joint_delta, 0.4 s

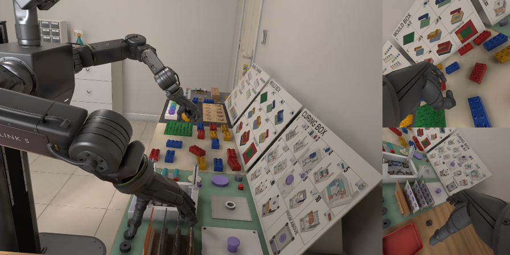R joints -35 108 24 80 131 -51 -43, 519 -484 167, 0 0 -100, 87 49 0, 81, tips 13 -10 103, 18 89 104, 3 90 105, -11 90 102, -24 88 86. L joints 106 49 -116 113 55 -67 88, 547 206 99, 0 0 -100, -97 -23 0, 13, tips 15 -21 91, 14 -57 92, 6 -37 62, -8 -34 55, -18 -33 50. Torso joints 634. Base. Camera 558 -903 515, 0 93 -36, 100 3 8

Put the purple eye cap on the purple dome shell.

R501499500500500499500500t500500500 L470302539402529481549501t500500500m500500500r500500500l500500499 B500500500
